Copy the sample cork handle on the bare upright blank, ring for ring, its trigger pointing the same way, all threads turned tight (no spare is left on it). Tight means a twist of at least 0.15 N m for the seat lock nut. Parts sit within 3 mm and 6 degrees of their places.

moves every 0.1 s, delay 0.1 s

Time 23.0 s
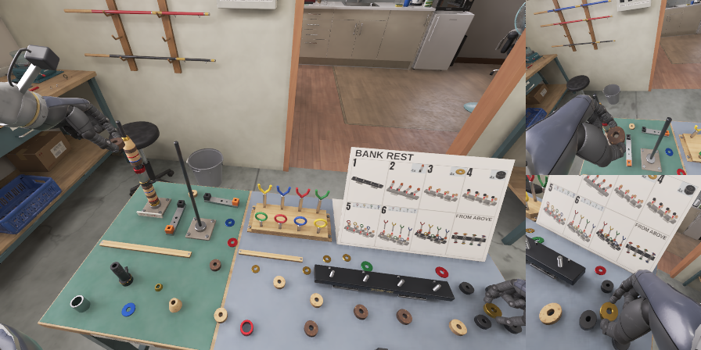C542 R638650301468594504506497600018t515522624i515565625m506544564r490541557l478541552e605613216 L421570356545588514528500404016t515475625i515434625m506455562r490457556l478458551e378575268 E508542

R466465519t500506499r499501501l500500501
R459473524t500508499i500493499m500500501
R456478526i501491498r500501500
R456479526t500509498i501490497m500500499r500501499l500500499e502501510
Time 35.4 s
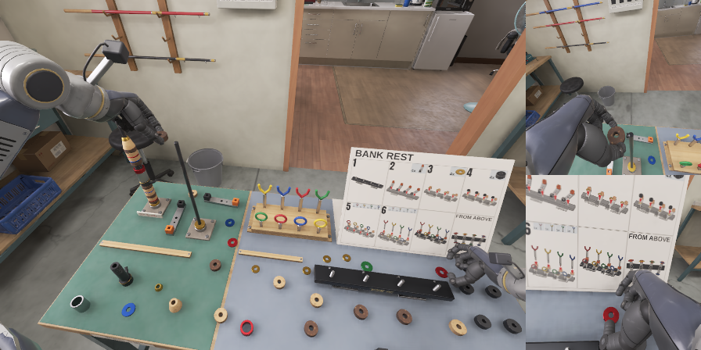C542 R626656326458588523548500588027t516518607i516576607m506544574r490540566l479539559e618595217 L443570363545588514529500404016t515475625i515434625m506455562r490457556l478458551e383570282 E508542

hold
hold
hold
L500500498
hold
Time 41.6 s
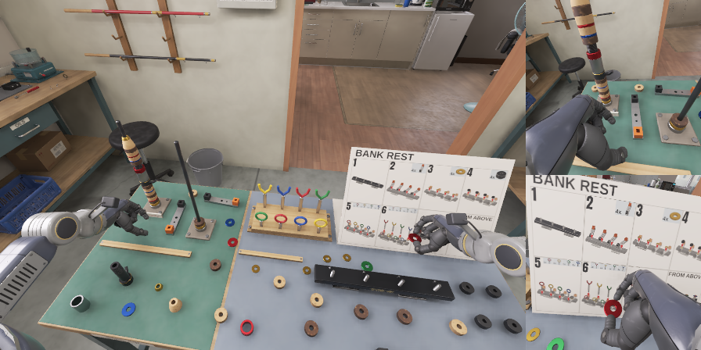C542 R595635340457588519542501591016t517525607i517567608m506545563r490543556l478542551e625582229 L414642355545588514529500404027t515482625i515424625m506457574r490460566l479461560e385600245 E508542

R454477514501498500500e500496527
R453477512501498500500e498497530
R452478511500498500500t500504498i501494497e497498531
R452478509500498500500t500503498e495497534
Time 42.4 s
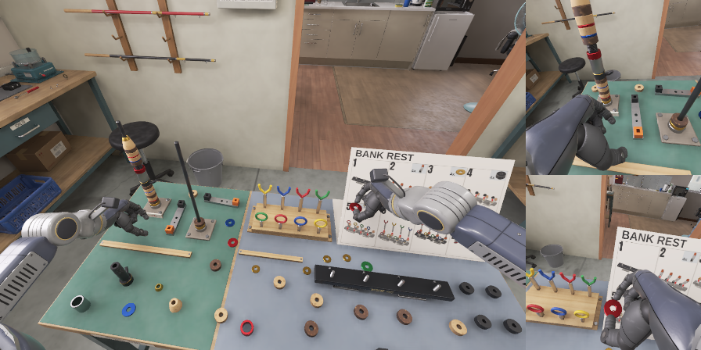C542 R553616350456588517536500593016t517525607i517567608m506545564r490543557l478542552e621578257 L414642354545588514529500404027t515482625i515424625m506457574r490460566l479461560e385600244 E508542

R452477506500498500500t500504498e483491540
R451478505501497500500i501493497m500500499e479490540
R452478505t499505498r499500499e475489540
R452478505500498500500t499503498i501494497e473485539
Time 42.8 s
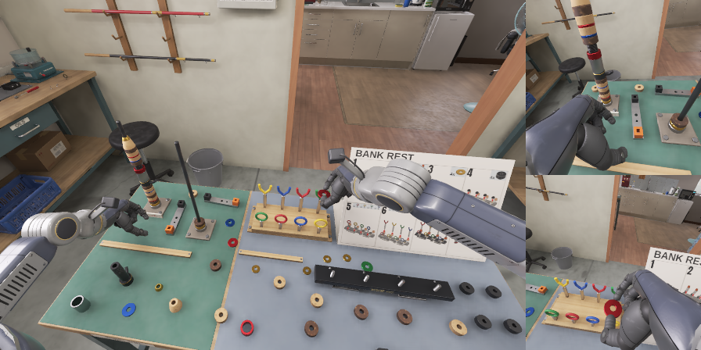C542 R534608352456588516534500594016t517525607i517567608m506545563r490543557l478542551e613573275 L415642354545588514529500404027t515482625i515424625m506457574r490460566l479461560e385600244 E508542

R452477505500498500500t499502498i501496498m500500501r500500501e469484538
R452477505500498500500m500500502l500499501e467484535
R452478505500498501500m500499503r500499502l500499502e463486532
R452478505500497501500t500502499i501495498e463485528
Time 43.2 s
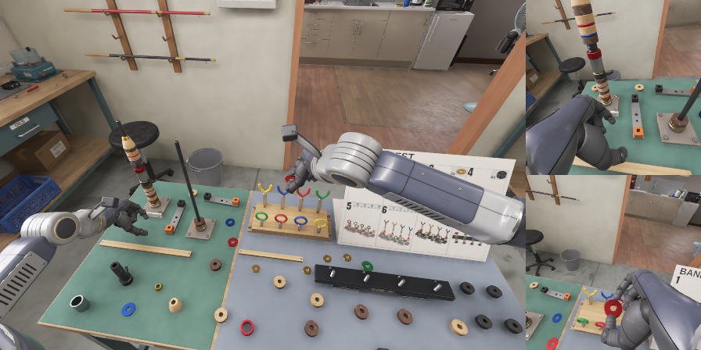C542 R512598355455588514531500595016t516525606i517567608m506544565r490542558l478541552e599566291 L415642354545588514529500404027t515482625i515424625m506457574r490460566l479461560e385599244 E508542

R453478505
R453477505501498500500
R453477505501498500500e456484519
R453478505500498500500e454482516
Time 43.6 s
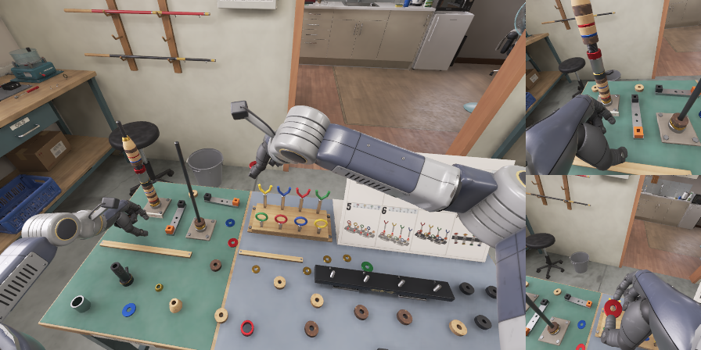C542 R491589358455588513527500596015t517525607i518567608m506544566r490542558l478541553e580559301 L415642354545588514529500404027t515482625i515424625m506457574r490460566l479461560e385600244 E508542

R453477504500498500500e455484512
R452477504501498501500e453487509
R453478505501498501500e451488506
R455481505501498500500e452489502
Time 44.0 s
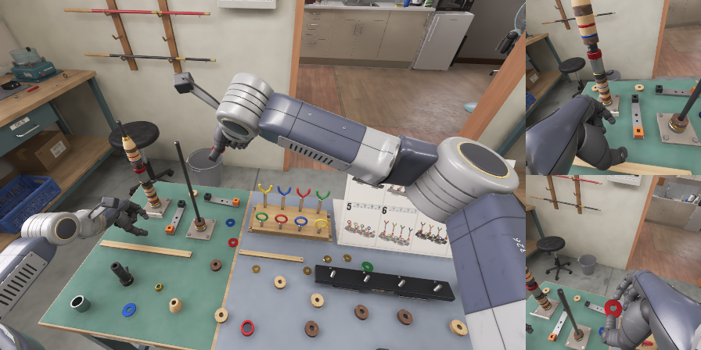C542 R470579361454588511524500597015t517525607i518567608m506544566r490542558l478541553e560553305 L415642354545588514529500404027t515482625i515424625m506457574r490460566l479461560e385600244 E508542

R464485504t500503498i500494498m500501499r500501499l501500499e460490499
R474491503t501504498i501493497m500501498
R488496501t500504498r500501498l500501498
Rm500500498
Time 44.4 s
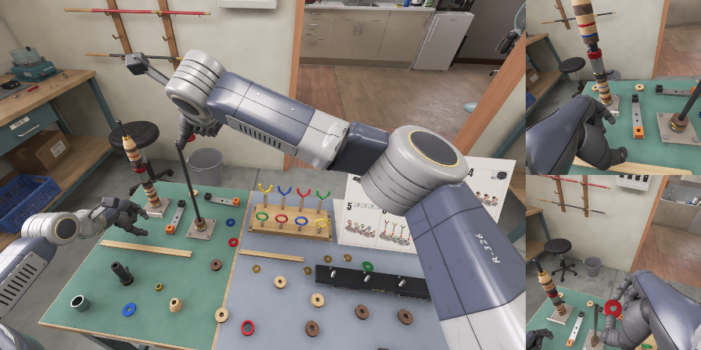C542 R458575363455588511523500597016t517525607i517567608m506545564r490542557l478541552e547550305 L415642354545588514529500404027t515482625i515424625m506457574r490460566l479461560e386600244 E508542

R502499499t500502498i501495498
Rt500502499m500500501r500500501l501500501
Rm500500502l501499502
Rm500500503r500499502
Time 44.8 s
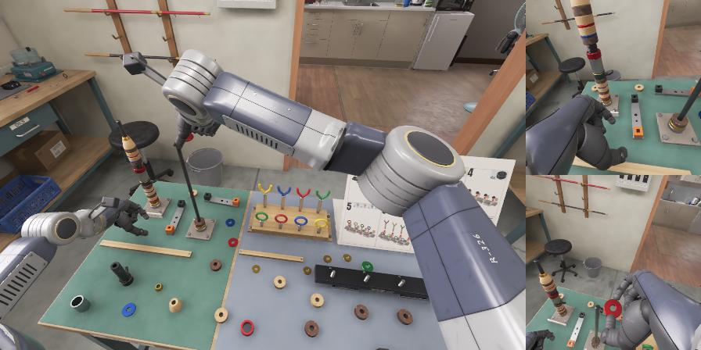C542 R458575363454588511523500597016t517525607i518567608m506545565r490542558l479541553e547550305 L415642354545588514528500404027t515482625i515424625m506457574r490460566l479461560e385599244 E508542

Ri500496498
hold
hold
R497500498
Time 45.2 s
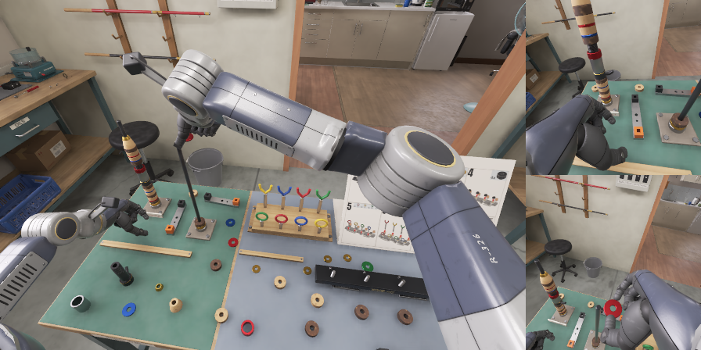C542 R458575363454588511523500597016t517525607i517567608m506545566r490542559l479541553e547550305 L415642354545588514529500404027t515482625i515424625m506457574r490460566l479461560e385599244 E508542

R492500499
R488500499
R488500499
R492502499500500500500
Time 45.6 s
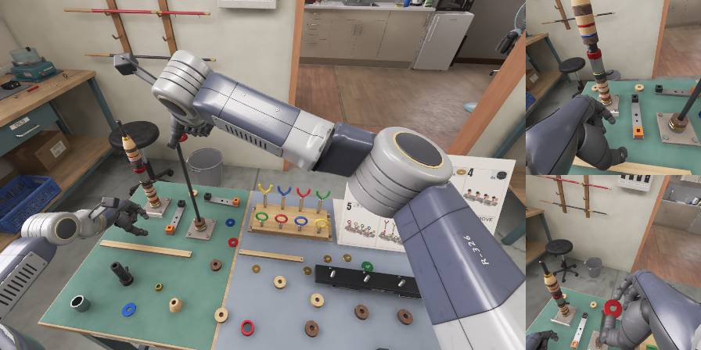C542 R453575363454588511523500597016t517525607i517567608m506545566r490542559l479541553e542550304 L415642354545588514529500404027t515482625i515424625m506457574r490460566l479461560e385599244 E508542

R496503501
R499503501
R501504501
R502504500
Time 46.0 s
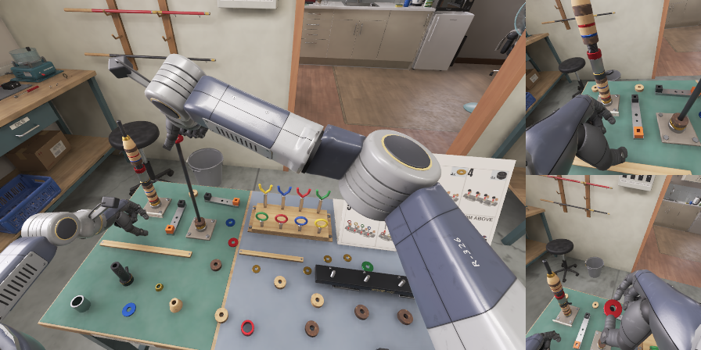C542 R451577364455588511523500597016t517525607i517567608m506545566r490542559l479541553e540551304 L415642354545588514529500404027t515482625i515424625m506457574r490460566l479461560e385599244 E508542

R502503500
R501502500
R501503500
R501505499
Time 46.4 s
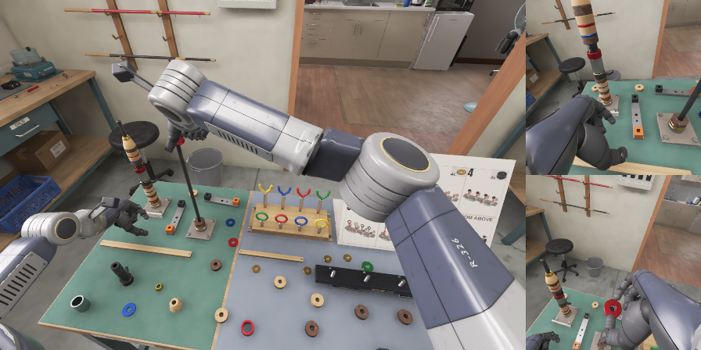C542 R451578365454588511523500597016t517525607i517567608m506545566r490542559l479541553e540552304 L415642354545588514528500404027t515482625i515424625m506457574r490460566l479461560e385600244 E508542

R501507499t499503498i501495499
R500505499
Rt499504498m500500499r500501499l500500499
Ri501494499m500500498r500501498l500501499
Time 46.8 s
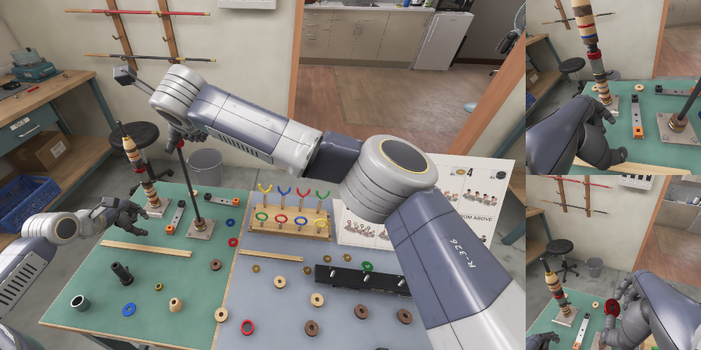C542 R451579365454588512523499597016t517525607i518567608m506545565r490542558l478541552e540553305 L415642355545588514528500404027t515482625i515424625m506457574r490460566l479461560e385600245 E508542

Rt499505498i501493498m500500497l500501498
hold
R501500499r500501499
R502497499500500500500
R502494498t499506497
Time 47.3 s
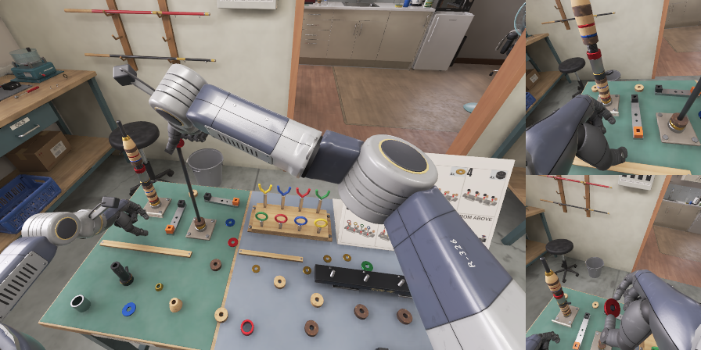C542 R451579365454588511523500597016t517525607i518567608m506545563r490543556l478542551e541552304 L415642354545588514529500404027t515482625i515424625m506457574r490460566l479461560e385600244 E508542

R502491498500499499500
R504490499500496494500
R506491499499492489500e493487496
R508493500499490487500
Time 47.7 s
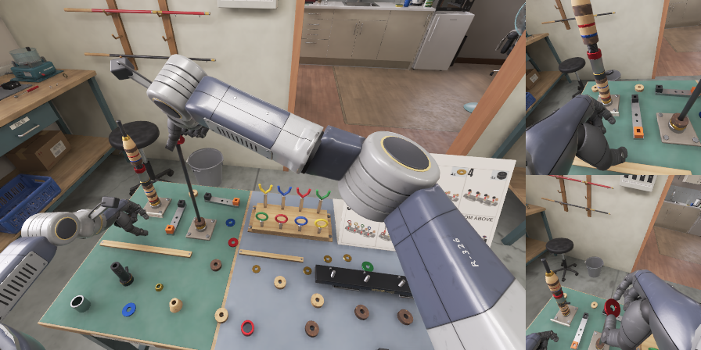C542 R453576365459591509519499598015t516526607i517567609m506545563r490543556l478542551e539549304 L415642354545588514529500404027t515482625i515424625m506457574r490460566l479461560e385599244 E508542

R508495500499490486500
R508497500499490486500
R507498500499490486500
R508499500499490486500
